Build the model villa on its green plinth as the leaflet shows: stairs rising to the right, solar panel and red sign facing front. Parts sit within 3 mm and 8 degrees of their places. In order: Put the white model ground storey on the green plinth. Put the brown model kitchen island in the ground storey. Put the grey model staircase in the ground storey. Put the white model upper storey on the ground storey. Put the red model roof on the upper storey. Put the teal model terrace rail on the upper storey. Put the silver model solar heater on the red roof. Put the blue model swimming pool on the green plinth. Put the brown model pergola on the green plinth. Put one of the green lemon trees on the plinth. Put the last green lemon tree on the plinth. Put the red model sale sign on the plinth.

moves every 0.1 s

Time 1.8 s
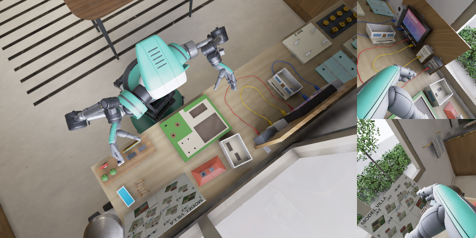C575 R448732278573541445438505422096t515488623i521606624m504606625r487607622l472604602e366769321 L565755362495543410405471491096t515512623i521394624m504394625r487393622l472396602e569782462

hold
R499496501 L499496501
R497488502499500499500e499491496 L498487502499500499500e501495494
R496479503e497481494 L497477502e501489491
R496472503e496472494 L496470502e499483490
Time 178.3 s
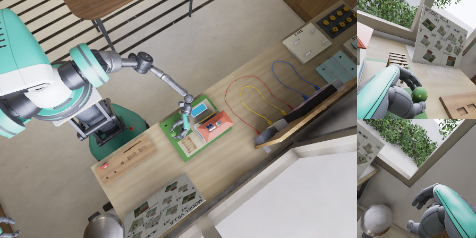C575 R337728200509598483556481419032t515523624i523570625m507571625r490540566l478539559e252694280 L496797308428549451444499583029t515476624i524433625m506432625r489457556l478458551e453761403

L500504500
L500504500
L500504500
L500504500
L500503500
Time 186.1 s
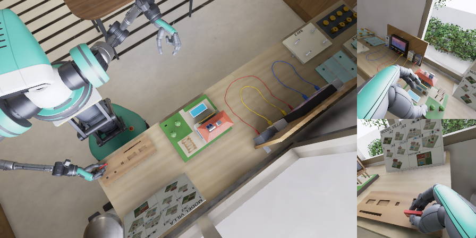C575 R393808261566558547558500418003t515537624i524554626m506555625r490540564l479539558e268751270 L490706384492565424400500510044t515483625i524423626m506424625r490460566l479461559e421744439

Ri498493497m500493496r500500497
Rm500493497r500500497l501501497
Rr500500497
hold
Rr500501497l500500498
Re500497497
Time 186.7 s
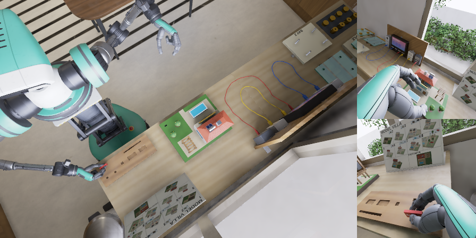C575 R393808261566558547558500418002t515537624i523554625m506555625r490540559l479540554e268751270 L490706384492565424400500510044t515483625i524423626m506424625r490460566l479461559e421744439

Re501494494
R499500499r499501498l500501499e502492492
Re502492491
R499500500500501500500e502492491
R500500500r500502499l500501499e502492491
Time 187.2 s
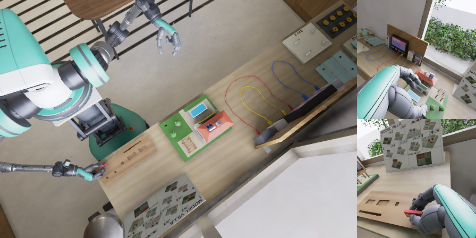C575 R393808261567558546558499418002t515537624i523554625m507555625r490541557l478541552e269747266 L490706385493565424400500510044t515483625i524423626m506424625r490460566l479461559e420744439

Re503493492
Re503493492
R500495501
R501487502
R509483507
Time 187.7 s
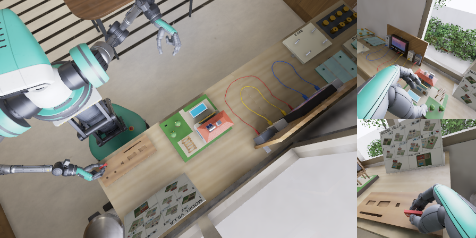C575 R393806261567558546557499418002t515537624i523554625m506554625r490543556l478542551e270743263 L490706384492565424400500510044t515483625i524423626m506424625r490460566l479461559e420744439

R520484515e513499488
R532487524e523510487
R540489529
R543491532500500501500
R544492533
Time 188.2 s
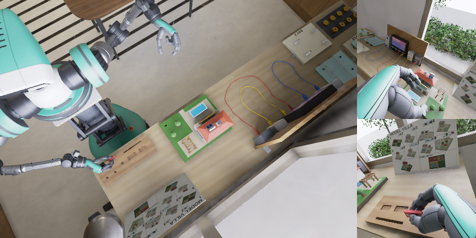C575 R409799273567558546557499418002t515537624i523554625m506554625r490543556l478542551e282750258 L490706384493565424400500510044t515483625i524423626m506424625r490460566l479461559e420744439

R545493533
R545495532500501500500e548528503
R545495532e550525505
R545496532e551523509
R546496532e551521514
